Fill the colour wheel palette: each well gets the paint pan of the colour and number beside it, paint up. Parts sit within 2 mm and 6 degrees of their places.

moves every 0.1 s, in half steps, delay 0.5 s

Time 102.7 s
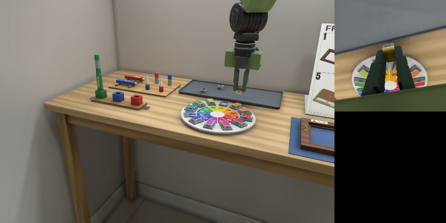C524 R555579464500600500590500457018e574431388

hold
R500500500
hold
hold
hold
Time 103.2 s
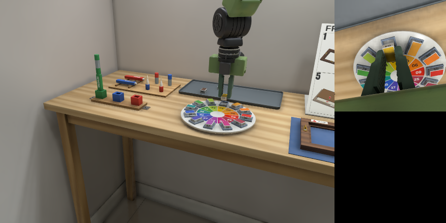C524 R543582458500600500591500458018e565431386

R500508500500498500500
R500516500
R500520500
R501516499
R501512499
R500508500500500500510
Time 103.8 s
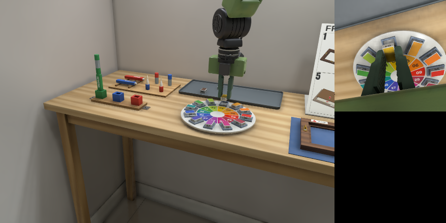C524 R543582458500600500591500458018e565431386

hold
hold
hold
R500498500
R500488500
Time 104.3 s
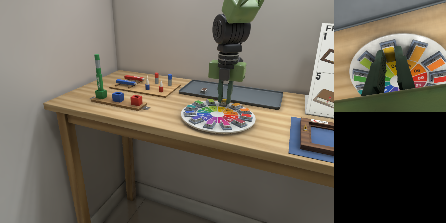C524 R543587458500600500591500459018e564434388

R500474497500500500517
R496446490
R490422479500500500540
R482412458500500500540
R473416438500500500540
R466424426500500500540
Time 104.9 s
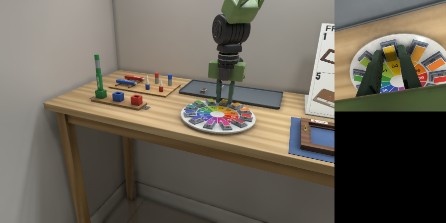C524 R543586458500600500591500459028e564433387

R464432416
R461442410
R460448409
R463458417
R469466429
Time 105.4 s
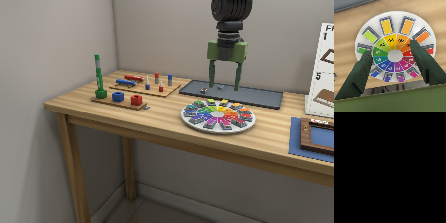C524 R540567449500600500591500459078e564419375

R478476448
R485486466
R494496486
hold
R500500500
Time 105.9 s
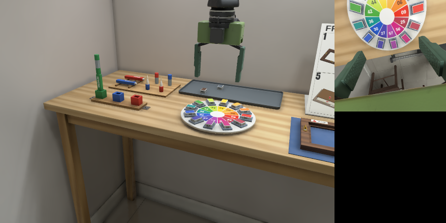C524 R529552427500600501591500459103e560403355

hold
hold
hold
hold
hold
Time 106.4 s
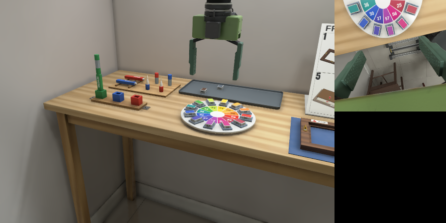C524 R526548419500600500591500459103e559399349

hold
hold
hold
hold
hold
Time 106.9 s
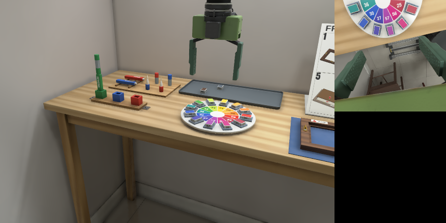C524 R526548419500600500591500459103e559399349

hold
hold
hold
hold
hold
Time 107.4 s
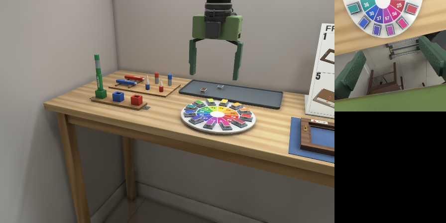C524 R526548419500600500591500459103e559399349

done
